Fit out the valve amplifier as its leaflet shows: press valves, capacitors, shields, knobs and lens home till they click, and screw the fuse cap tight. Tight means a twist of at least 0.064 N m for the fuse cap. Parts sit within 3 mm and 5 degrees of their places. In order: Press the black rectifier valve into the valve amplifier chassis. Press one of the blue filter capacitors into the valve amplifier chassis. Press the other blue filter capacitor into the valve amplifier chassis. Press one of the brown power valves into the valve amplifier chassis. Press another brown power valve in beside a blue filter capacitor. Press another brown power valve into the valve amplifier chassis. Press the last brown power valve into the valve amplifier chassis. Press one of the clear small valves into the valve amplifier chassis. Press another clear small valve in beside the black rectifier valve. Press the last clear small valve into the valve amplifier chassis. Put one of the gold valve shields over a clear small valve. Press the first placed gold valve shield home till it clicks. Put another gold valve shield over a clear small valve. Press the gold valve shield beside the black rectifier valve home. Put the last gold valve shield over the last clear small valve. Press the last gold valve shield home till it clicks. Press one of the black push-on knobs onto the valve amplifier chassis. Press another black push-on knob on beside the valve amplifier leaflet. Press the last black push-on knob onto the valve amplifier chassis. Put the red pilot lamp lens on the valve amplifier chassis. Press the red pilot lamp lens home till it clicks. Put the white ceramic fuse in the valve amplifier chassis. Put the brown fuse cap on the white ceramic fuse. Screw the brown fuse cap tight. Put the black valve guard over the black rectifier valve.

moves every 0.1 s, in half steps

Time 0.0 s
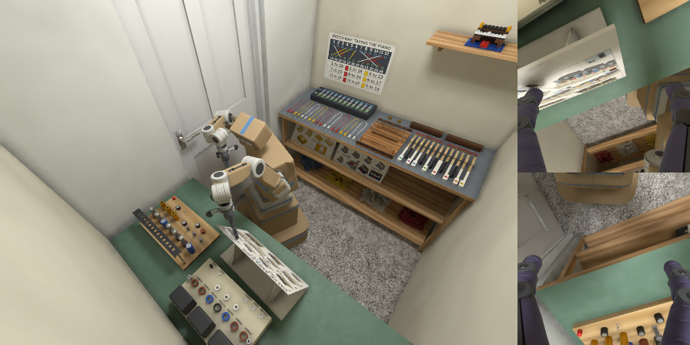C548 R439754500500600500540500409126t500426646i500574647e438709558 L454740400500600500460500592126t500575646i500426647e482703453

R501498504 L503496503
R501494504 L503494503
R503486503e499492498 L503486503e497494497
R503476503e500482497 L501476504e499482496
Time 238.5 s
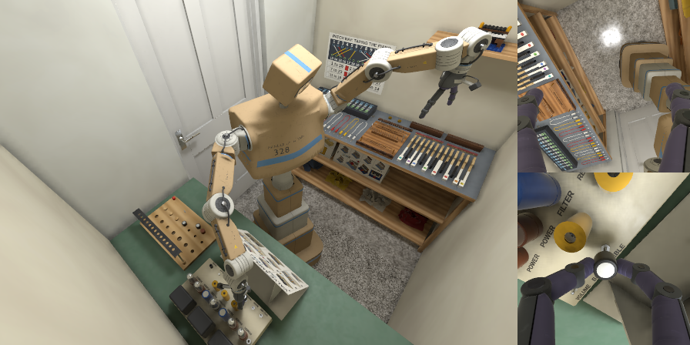C548 R467772331500600500514500599017t500484645i500518646e453676379 L659639454500600500411500453126t500575646i500426647e607607481

hold
hold
hold
R498508504503500500500
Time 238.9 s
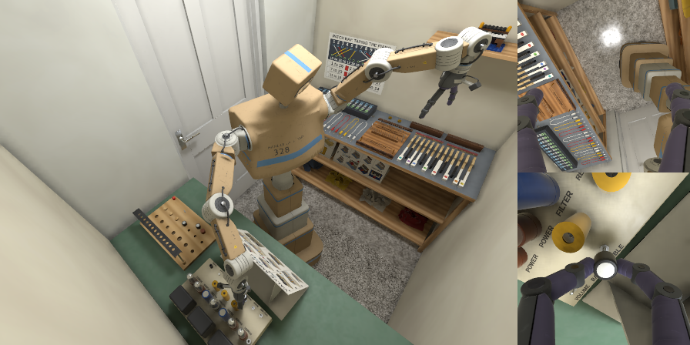C548 R467772331500600500514500599017t500484645i500518646e453676379 L659639454500600500411500453126t500575646i500426647e607607481

R500518503504500499500
R501522504504500499500
R501518504503500500500
R501516504
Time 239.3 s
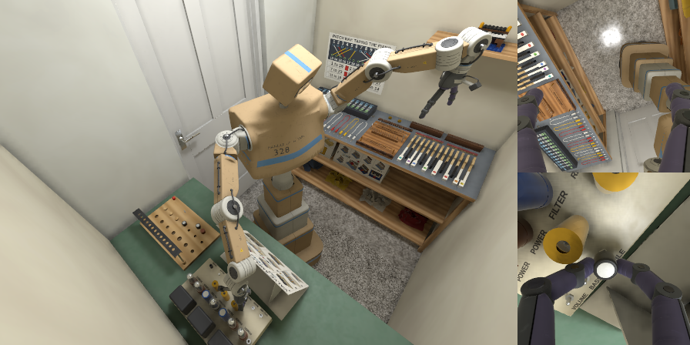C548 R467777331500600504514496599017t500484645i500518646e460682380 L659639453500600500411500453126t500575646i500426647e607607481

R501514504
R499514506
R499514506
R499516506
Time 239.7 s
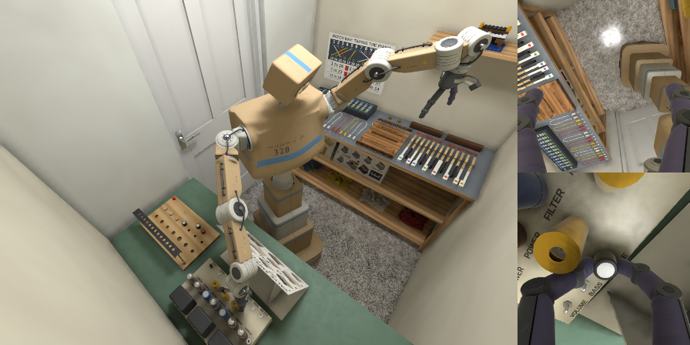C548 R467781331500600504514496599017t500484645i500518646e464686381 L659639454500600500411500453126t500575646i500426647e607607481

R499516506
R499514506
R499516506
hold
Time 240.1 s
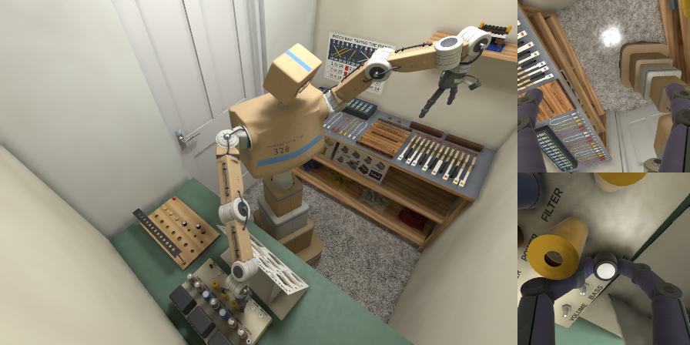C548 R467782331500600503514497599017t500485644i500519646e466689382 L660639454500600500411500453126t500575646i500426647e607607481

R499514506t500535478i500448462
hold
hold
R499504506
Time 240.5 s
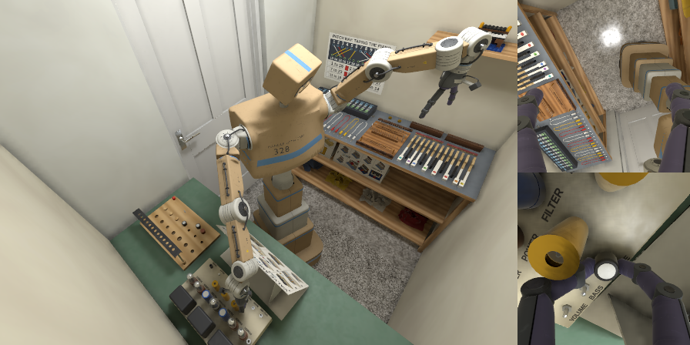C548 R467782331500600503514497599017t500485644i500519646e466689382 L660639454500600500411500453126t500575646i500426647e608607481

R499496506
R499492506
R499488506
R499488506
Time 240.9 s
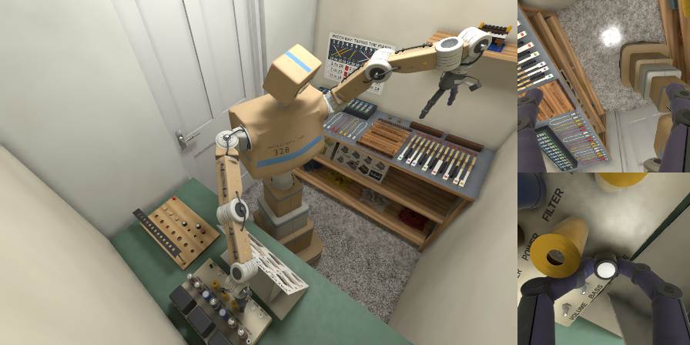C548 R467782331500600504514496599017t500485644i500519646e465687381 L659639453500600500411500453126t500575646i500426647e607607481

R499488506
hold
hold
R499494506t500528485i500457474
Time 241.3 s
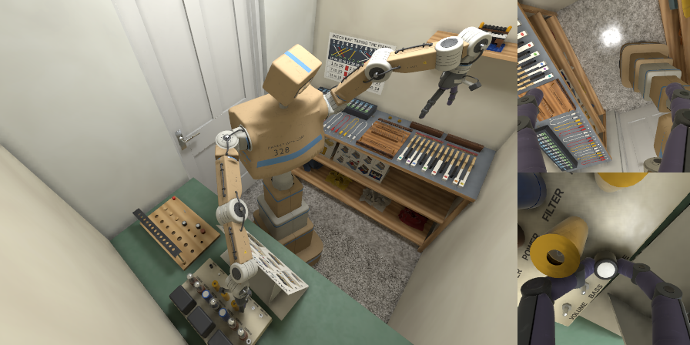C548 R467781331500600504514496599017t500485644i500519646e464687381 L659639453500600500412500453126t500575646i500426647e607607481

R499496506t500510496i500483494
R499498506500500500500t500499500i500501500
R499498506t500497500i500503500
Rt500495500i500504500
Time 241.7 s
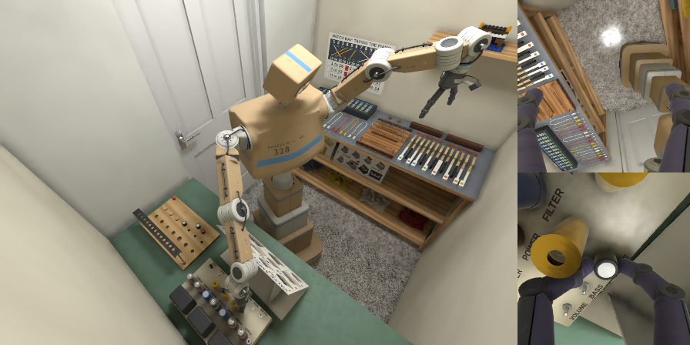C548 R467782331500600504514496599024t500482645i500522647e465688382 L659639454500600500411500453126t500575646i500426647e607607481

Rt500492501i500505500
Rt500493501i500505500
Ri500502500
R499496508
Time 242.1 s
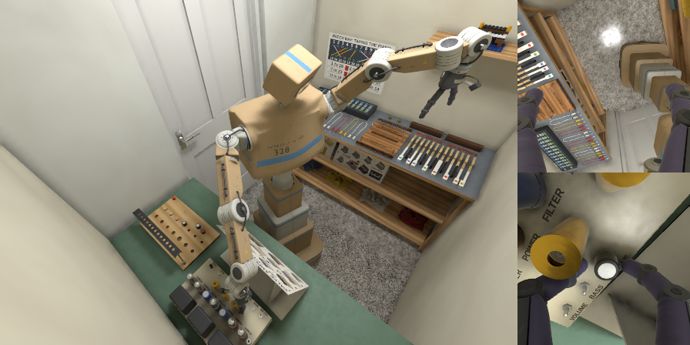C548 R467782331500600504514496599035t500475646i500527647e465688382 L659639454500600500411500453126t500575646i500426647e607607481

R500496510t500499500
hold
hold
hold
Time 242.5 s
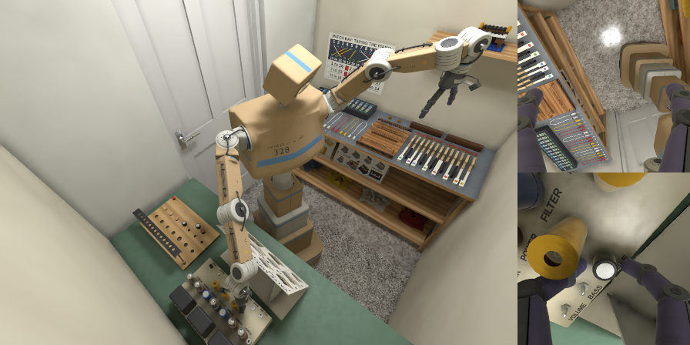C548 R467782331500600504514496599036t500474646i500526647e465688381 L659639454500600500411500453126t500575646i500426647e607607481

R499482506
R499466506
R498444507
R499428508
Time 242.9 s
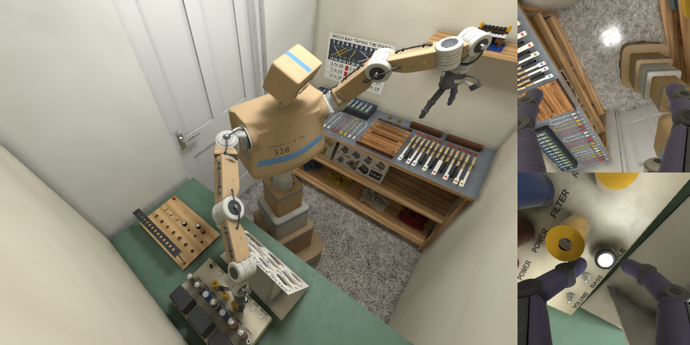C548 R467774331500600503514497599036t500474646i500526647e461682380 L659639453500600500411500453126t500575646i500426647e607607481

R499426508
R500438510
R499454508
R499472508
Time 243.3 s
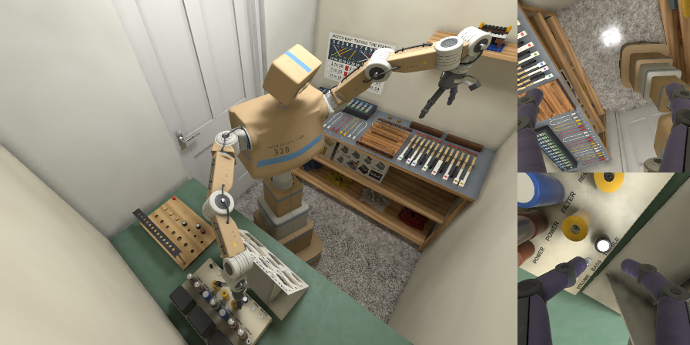C548 R467763331500600503514497599036t500474646i500526647e454672378 L659639454500600500411500453126t500575646i500426647e607607481

R499486506
hold
hold
hold
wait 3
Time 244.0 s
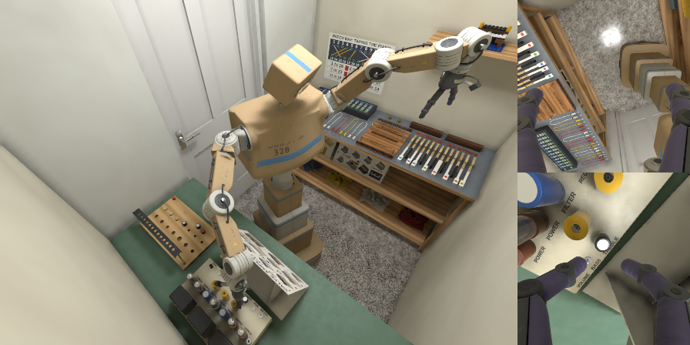C548 R467763331500600504514496599036t500474646i500526647e454671378 L659639454500600500411500453126t500575646i500426647e607607481

hold
B503501500
B509503500
B518506500
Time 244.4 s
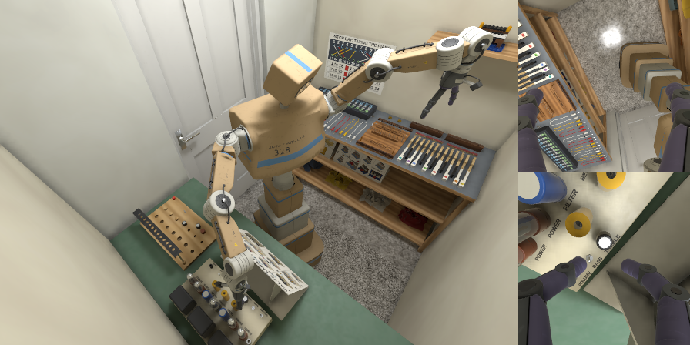C548 R468763330501600504514496599036t500474646i500526647e456671377 L660639452500600500411500453126t500575646i500426647e608607480

R504498502 B526509500
B533512499
B535512499
B534512500
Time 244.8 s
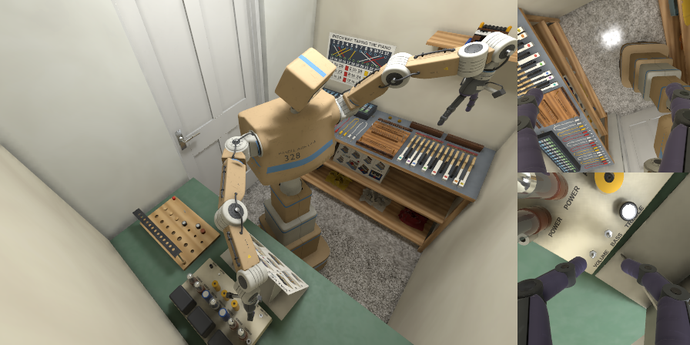C548 R480763319500600504514496599036t500474646i500526647e466671368 L672640441500600500411500454126t500575646i500426647e619607470

B530511500
B525509499
B515505500
hold
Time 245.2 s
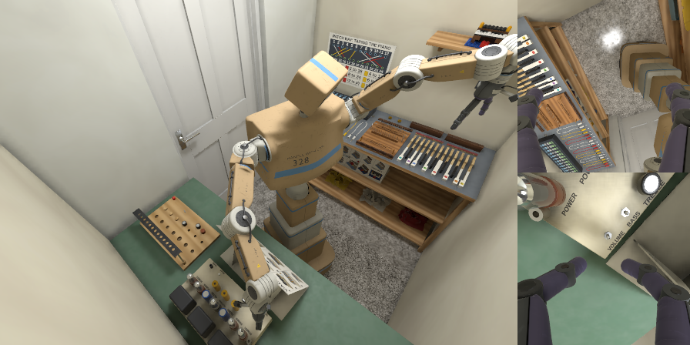C548 R486763313500600504514496599036t500474646i500526647e472671361 L679640435500600500411500454126t500575646i500426647e625606464

hold
hold
hold
hold
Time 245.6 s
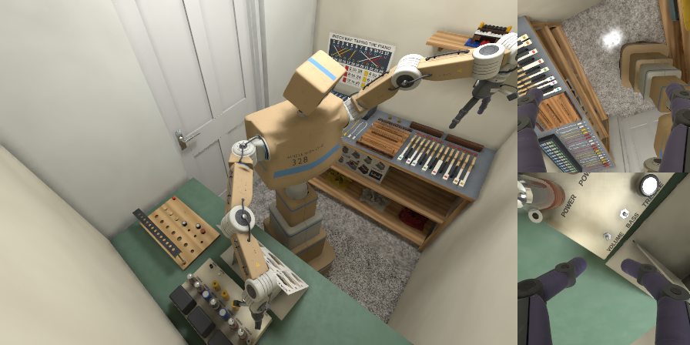C548 R485763314501600504514496599036t500474646i500526647e473671361 L678639436500600500411500454126t500575646i500426647e626607464

hold
hold
hold
hold
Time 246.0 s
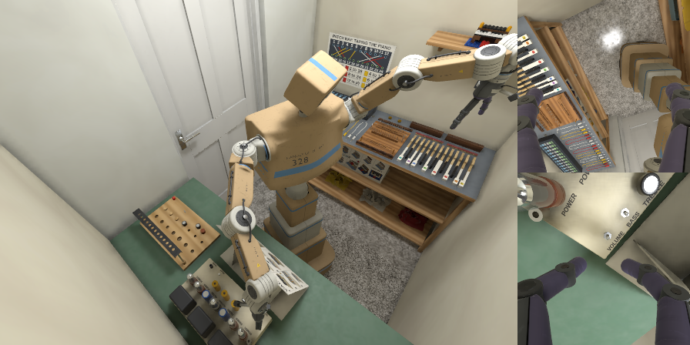C548 R485763314500600504514496599036t500474646i500526647e473671361 L678639436500600500411500454126t500575646i500426647e626607464

hold
R488496514
R473496528
R449496546500502500500
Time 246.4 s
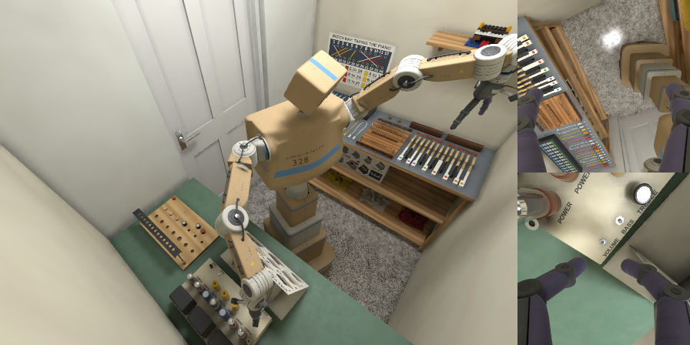C548 R482763317500600504514496599036t500474646i500526647e467670361 L678639436500600500411500454126t500575646i500426647e626607464

R431496562500504500500
R420496573499504498500
R416496578
R419496579500502500500
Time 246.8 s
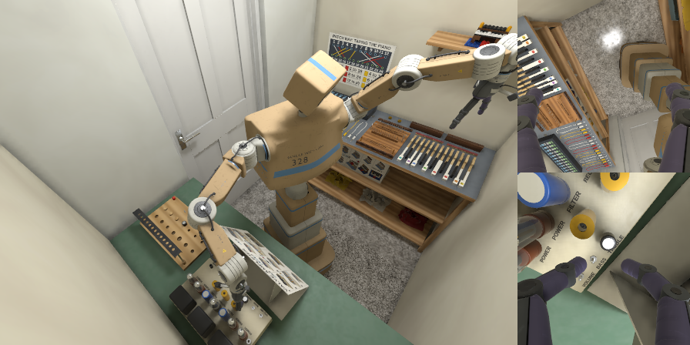C548 R465762331501600502517498599036t500474646i500526647e442668369 L678639436500600500411500454126t500575646i500426647e626607464

R421496582500504500500
R421498585500504500500
R424500585
R425502587503504500500
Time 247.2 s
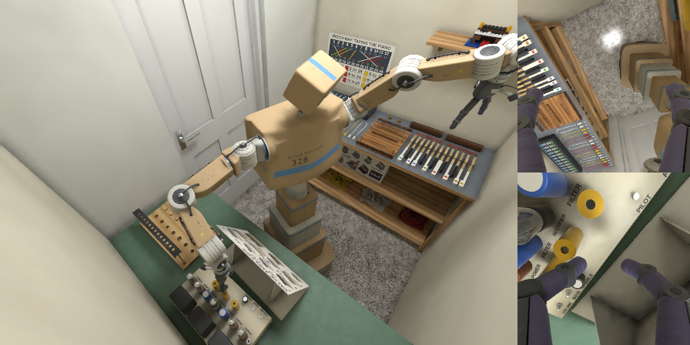C548 R449763348501600502519498598036t500474646i500526647e423668384 L678639436500600500411500454126t500575646i500426647e626607463

R428504587
R429510591500504500500
R432516589
R433522591500504500500e462508589
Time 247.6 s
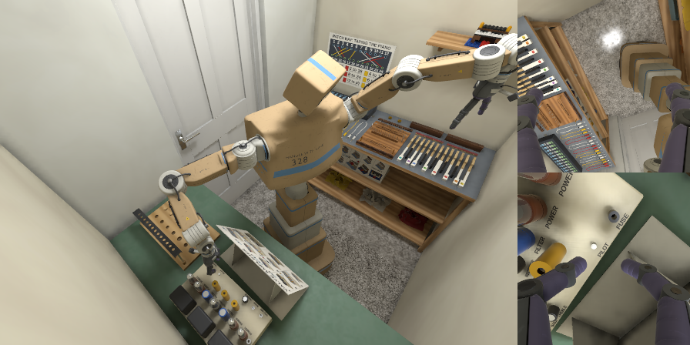C548 R433766366500600502521498598036t500474646i500526647e411668402 L678639436500600500411500454126t500575646i500426647e626607463

R437522590500504500500e467512590
R441524592500504500500
R439524596
R441522597498504501500
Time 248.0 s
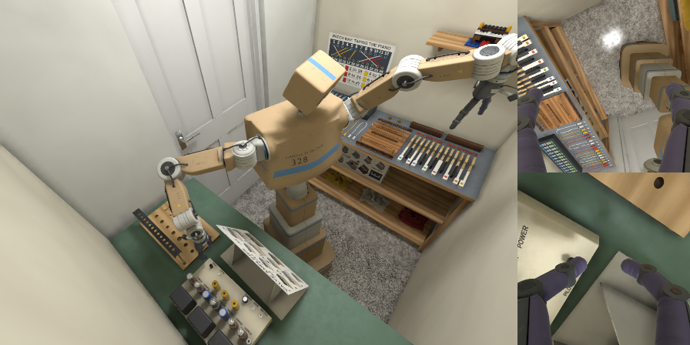C548 R420772384500600502524498597036t500474646i500526647e405669421 L678639436500600500411500454126t500575646i500426647e626607463

R444522595e493498590
R445522597498504501500
R448522597
R449522601500504500500e509496581
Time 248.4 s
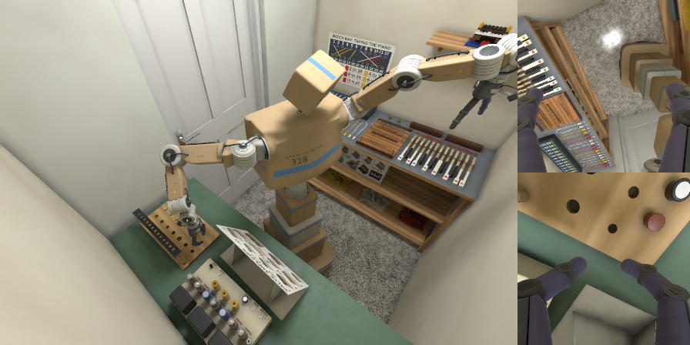C548 R409777404500600501526499597036t500474646i500526647e404668439 L678639436500600500411500454126t500575646i500426647e626607463

R452522599
R455522599497504500500
R460520593
R466516578498502501500
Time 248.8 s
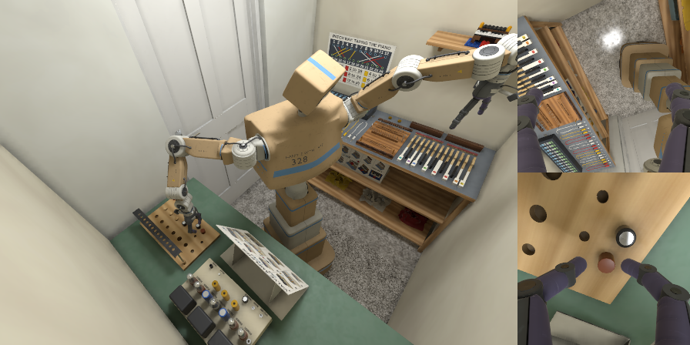C548 R399782423501600500528500596036t500474646i500526647e406667454 L678639436500600500411500454126t500575646i500426647e627608463

R476510561e513504538
R484506542500502500500
R490504527500502500500
hold
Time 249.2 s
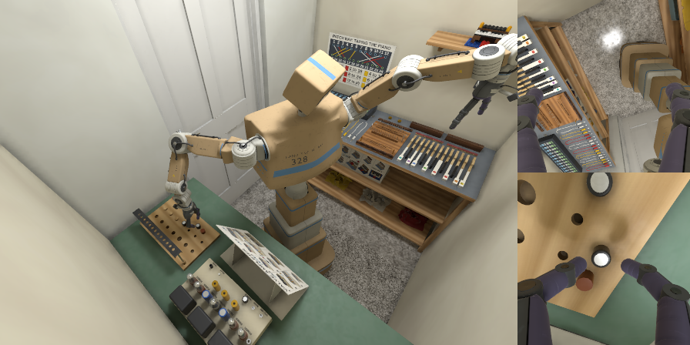C548 R396784431500600500529500596036t500474646i500526647e408668460 L678639436500600500411500454126t500575646i500426647e627608463

hold
hold
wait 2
R502498499
hold
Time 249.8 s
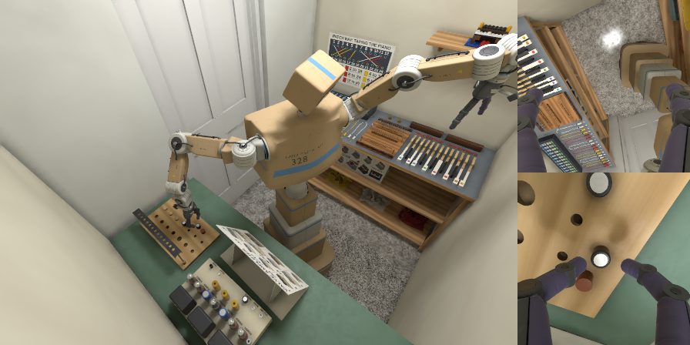C548 R396784431500600500529500596036t500474646i500526647e408668460 L678639436500600500411500454126t500575646i500426647e626607463

hold
hold
R503508498
R506518495
R506526495
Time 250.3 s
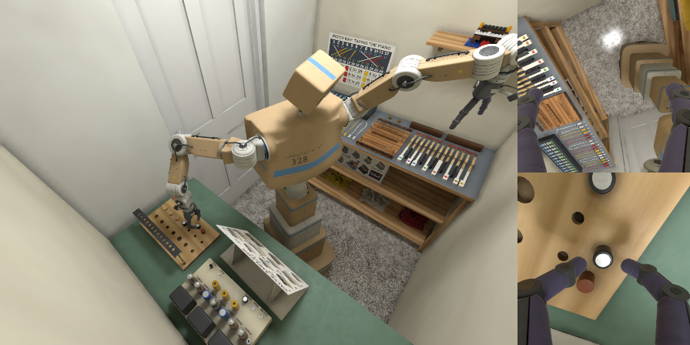C548 R397786430500600500529500596036t500474646i500526647e408670459 L678639436500600500411500454126t500575646i500426647e626608463

R505530496t500504501i500494500
R503526498
R501516502t500505500i500494500
Rt500506500i500494500
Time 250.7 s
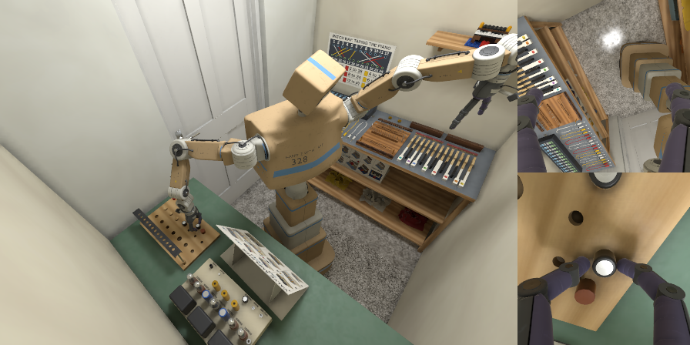C548 R397792429500600500529500596026t500478646i500521647e408675457 L678639436500600500411500454126t500575646i500426647e627608463

Rt500506500i500494500
Rt500501500i500499500
R501498502t500515493i500477490
Rt500529484i500458474
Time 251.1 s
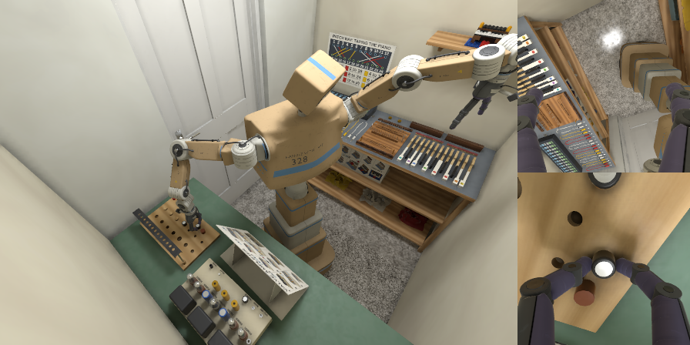C548 R397792429500600500529500596020t500481646i500518647e408675457 L678639436500600500411500454126t500575646i500426647e627608463

Rt500538475i500448459
R501494502t500536477i500449460
R503482500i500448460
R504466495
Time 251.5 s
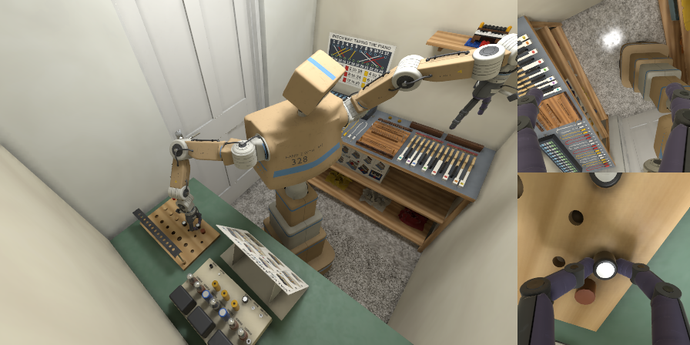C548 R397791429500600500529500596017t500484645i500518646e408674457 L678639436500600500411500454126t500575646i500426647e626608463

R514450469
R525444441e490472477
R537452420
R545464406
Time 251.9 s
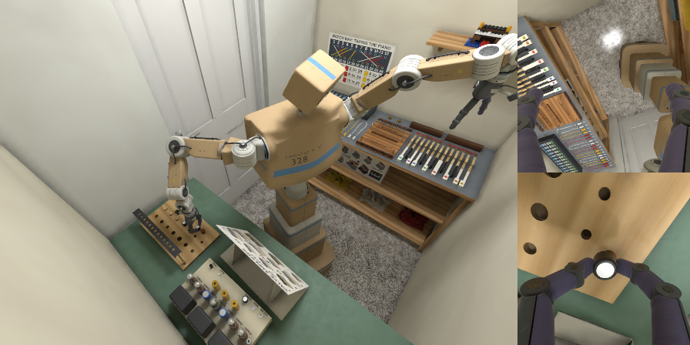C548 R402781418500600500529500596017t500484645i500518646e406668453 L678639436500600500411500454126t500575646i500426647e626607463

R550472400
R551472402e488508421
R554470402e493512418
R555472406500502500500e496506415
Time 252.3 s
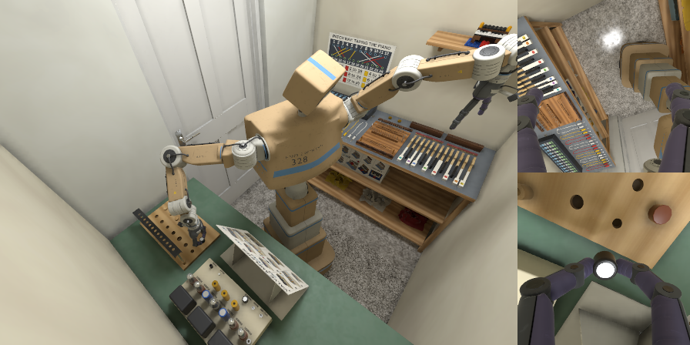C548 R413775397500600500529500596017t500484645i500518646e404669437 L678639436500600500411500454126t500575646i500426647e626607463

R557472407e501504409
R557472407e509506406
R560470407e517504400
R564470409e525500396
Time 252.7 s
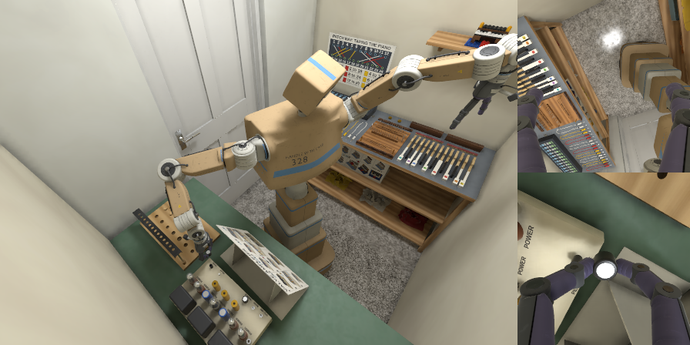C548 R425770377500600500530500595017t500484644i500518646e405670418 L678639436500600500411500454126t500575646i500426647e626607463

R568470411e531496399
R568470414
R571472414
R572476416
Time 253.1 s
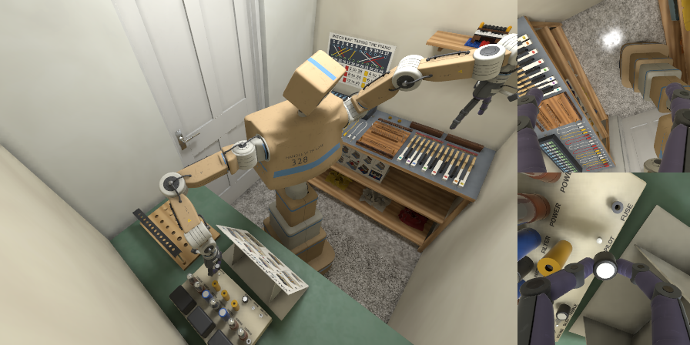C548 R439765359500600500530500595017t500484644i500518646e413669397 L678639436500600500411500454126t500575646i500426647e626607463

R575482416
R577488419
R580492420t500534479i500448459
R581496421e588496421
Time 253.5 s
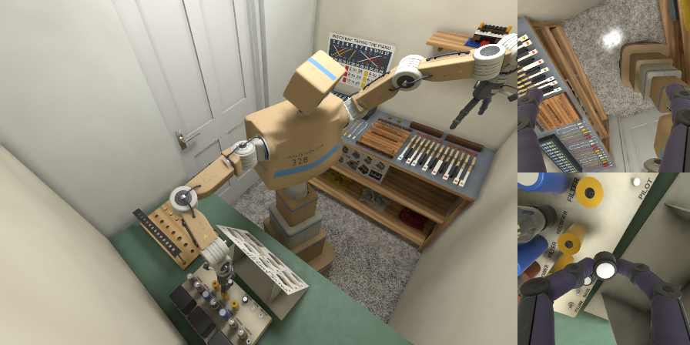C548 R455763341500600501530499595017t500484644i500518646e428667379 L678639436500600500411500454126t500575646i500426647e626607463

R582506426e597498429
R581516429
R578526434
R575532441
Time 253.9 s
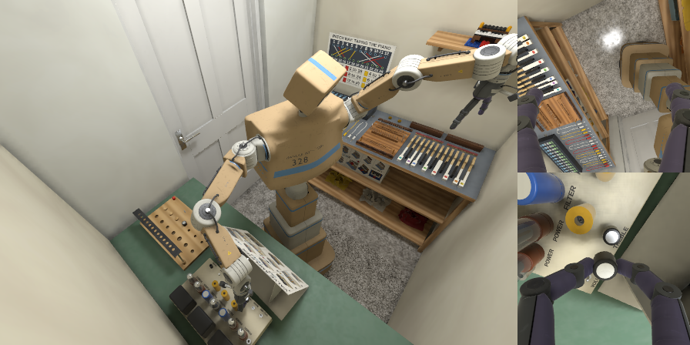C548 R472766326500600501530499595017t500484645i500518646e449669366 L678639436500600500411500454126t500575646i500426647e626607463

R564528452
R550524463
R532514476
R520506487
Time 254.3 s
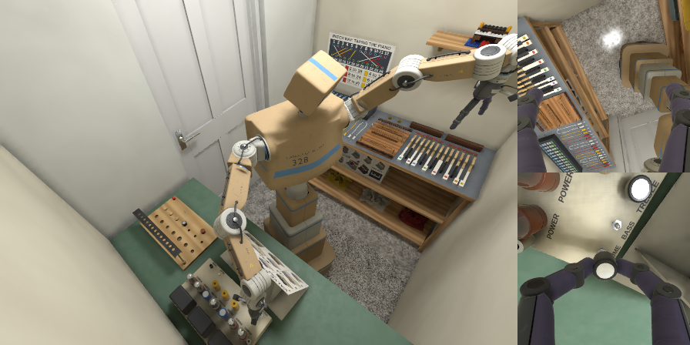C548 R483772317500600501530499595017t500484645i500518646e466675362 L678639436500600500411500454126t500575646i500426647e626607464

R509500496
R503498500497500500500
hold
hold
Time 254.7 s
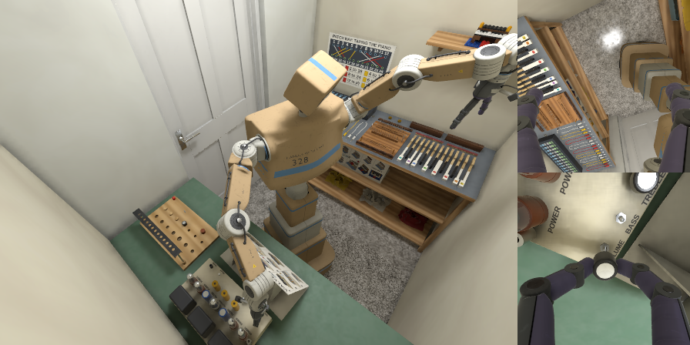C548 R484772316500600500530500595017t500484645i500518646e468676362 L678639436500600500411500454126t500575646i500426647e626607464

hold
hold
R499496506
R498496507
hold
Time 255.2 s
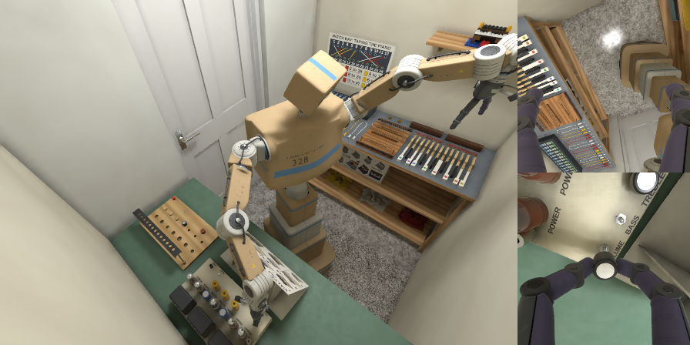C548 R484772316500600500530500595017t500484645i500518646e467675362 L678639436500600500411500454126t500575646i500426647e626607464

R499496506500502500500
hold
hold
R498508504504500499500
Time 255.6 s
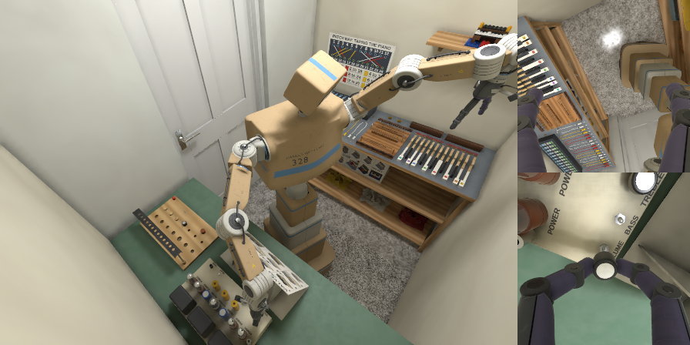C548 R484773316500600500531500595017t500484645i500518646e467675362 L678639436500600500411500454126t500575646i500426647e626607464

R498518504509500498500
R500520503t500534480i500448458
R500516503503500498500
R498516504
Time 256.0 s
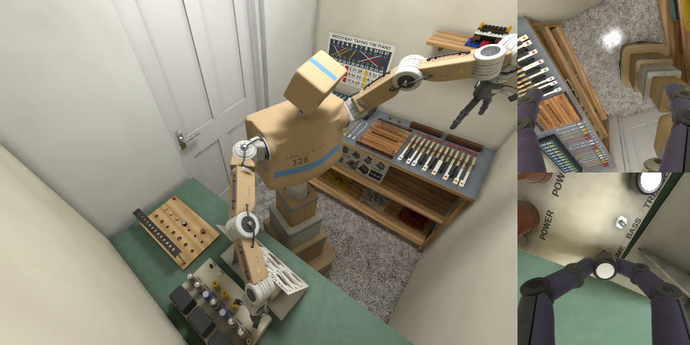C548 R484777316502600505531495595017t500484645i500518646e475681362 L678639436500600500411500454126t500575646i500426647e626607464

R499514506
R500516507
R499514506
R499514506
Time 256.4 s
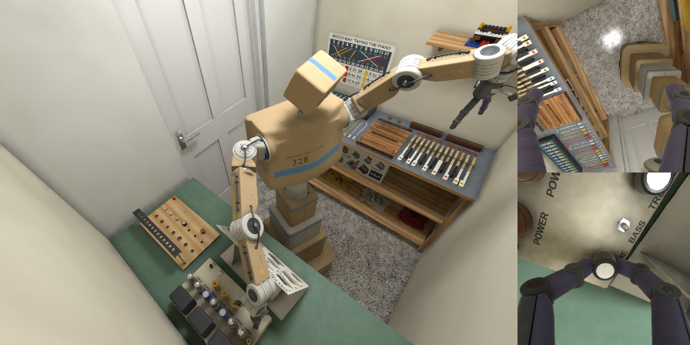C548 R484781316502600505531495595017t500484645i500518646e478685363 L678639436500600500411500454126t500575646i500426647e626607464

R501514504
R499514506
R499516506
Rt500536477i500449461
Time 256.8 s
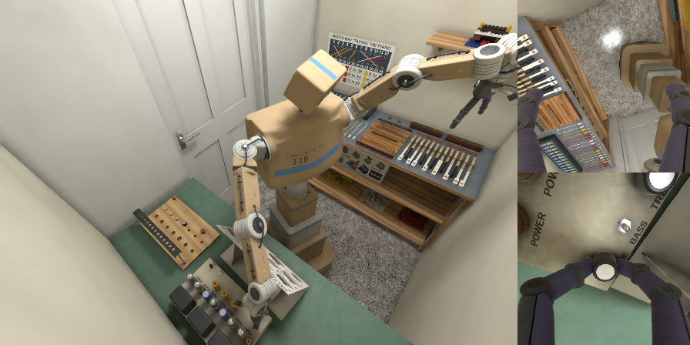C548 R484782316502600505531495595017t500484644i500518645e481688364 L678639437500600500411500454126t500575646i500426647e626607463

hold
R499514506500498500500
hold
R500510507
